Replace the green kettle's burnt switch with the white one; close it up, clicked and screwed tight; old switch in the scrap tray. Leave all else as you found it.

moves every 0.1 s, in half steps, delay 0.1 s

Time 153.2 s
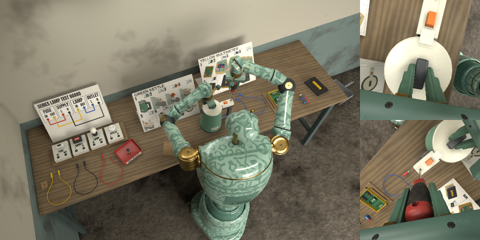C558 R572876539500600500403500523032e636833507 L542910529529595511535500406019e472892490

R499506499501616501500
R499504499501616501500
R499504501499614501500
R500504503499616501500
R500504500501616501500
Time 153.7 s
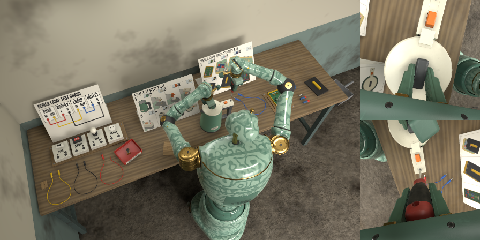C558 R572876539500600500472500596032e636835508 L542910529529595511535500406019e472892490

R500502500501616501500e504520510
R500502500500616503500 Le504508499
R501502501500616503500
R500502500500618503500 L501502499
R500502500500618503500
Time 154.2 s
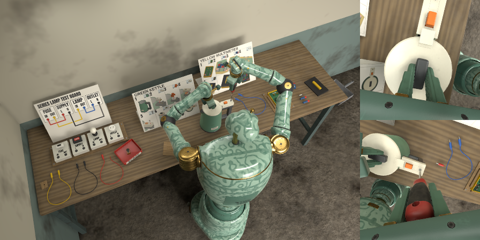C558 R572876539501600501570499571032e636838510 L542910529529595511534500406019e473893490

R500502500500616503500
R500502500500616503500
R500502500500616503500
R500502500500616503500
R501502499500616503500
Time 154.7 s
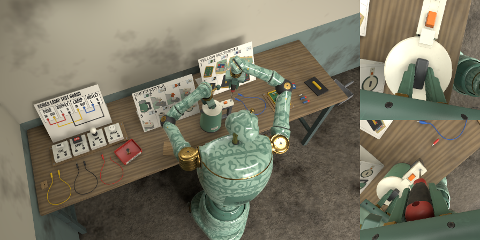C558 R572876540501600500596499472032e636841512 L542910529529595511535500406019e473893490

R500502497500616503500e501526510
R499502499500618503500
R500502500500616503500
R500502500501616504500
R499502499501618504500e504516504
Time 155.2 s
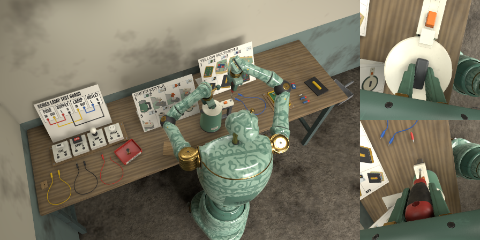C558 R572877539501600500522500402032e635846514 L542910529529595511535500406019e473893490

R499502499501616504500
R499502499500608503500e503514503
R500502500500568503500
hold
R500502500500506503500
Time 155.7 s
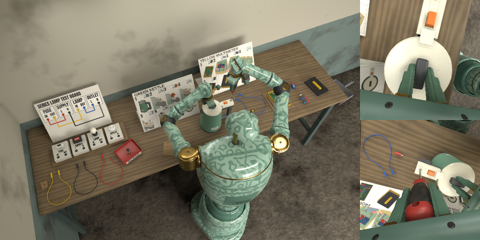C558 R573877539501600500435501424032e635848515 L542910529529595511535500406019e473893490

hold
hold
R497496500
R497490500500494503500
R500488500500454503500
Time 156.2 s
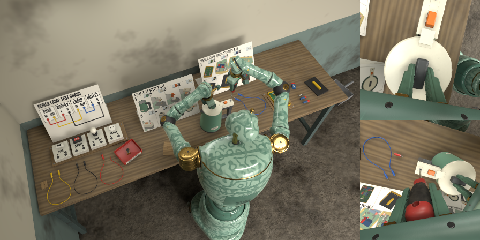C558 R572877539501600500434500425032e635848515 L542910529529595511535500406019e473893490

R500492500499408501500
R500498500500388500500
R500500500501386499500
R501500499501384499500
R500498500500384500500
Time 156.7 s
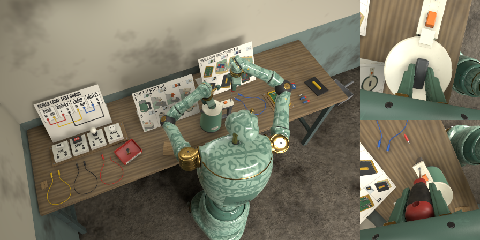C558 R572875539500600500518500402032e635844513 L542910529529595511535500406019e473893490

R500498500500386500500
R500498500500384500500
R500498500500384500500
R500500500500384500500
R501500499500384500500
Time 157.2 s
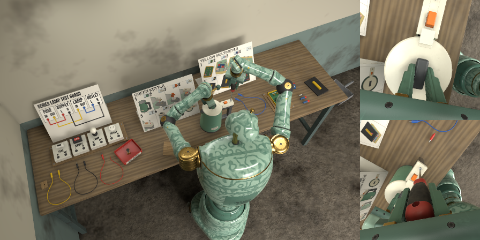C558 R572875539500600500596500471032e636839511 L542910529529595511535500406019e473893490

R500498497500384500500
R499498499500384500500
R500498500501384499500
R500498500500384500500e500494497
R501498499499384499500
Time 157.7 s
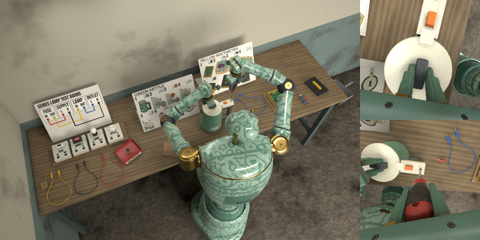C558 R572875539500600500569500572032e636835509 L542910529529595511535500406019e473893490

R501500499500384500500
R501500499500384500500
R501500499499384499500
R500498500500384500500
R501498499500384500500
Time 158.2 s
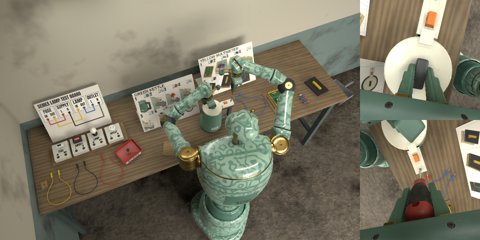C558 R572875539500600500467500594032e636833508 L542910529529595511535500406019e473893490

R501500499499392499500
R501506499499434499500
R500510500500486500500
R500508500500546500500
R500504500500592500500
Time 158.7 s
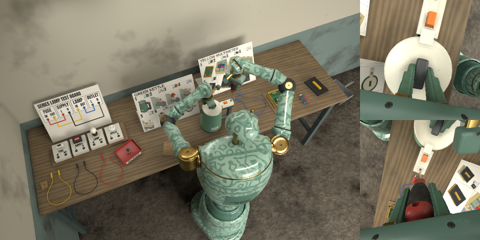C558 R572877539500600500422500563032e636832507 L542910529529595511535500406019e473893490

R500504500500612500500
R500504500501618501500e502516509
R500504500501620501500
R500504500500622503500
R500504500500622503500
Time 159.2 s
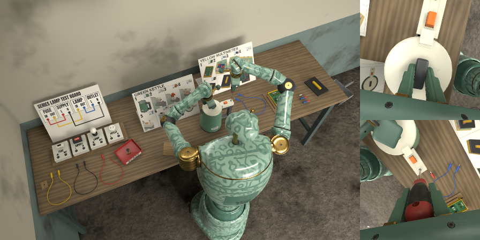C558 R572877539501600501503499600032e636834508 L542910529529595511535500406019e473893490

R500504500499620501500
R500504500499620501500
R501504499500620503500
R501504499500620503500
R500504500499622501500
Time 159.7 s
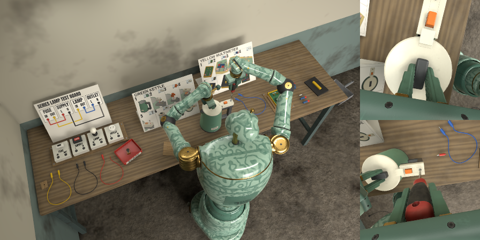C558 R572877539500600501595499532032e636837510 L542910529529595511535500406019e473893490

R500504500499620501500e501522510
R499504499500620503500
R501504499500620503500
R501504499500622503500
R500504500500622503500
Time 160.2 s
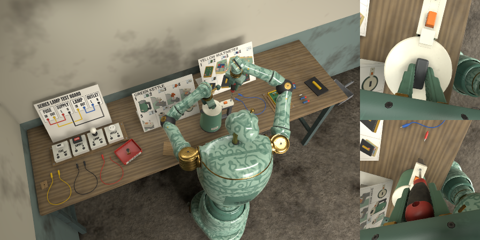C558 R572877539501600501572500430032e636841511 L542910529529595511535500406019e473893490

R500504500500620503500
R499504499500620503500
R500504500500620503500
R500504500500620503500e498534513
R500502500500612503500
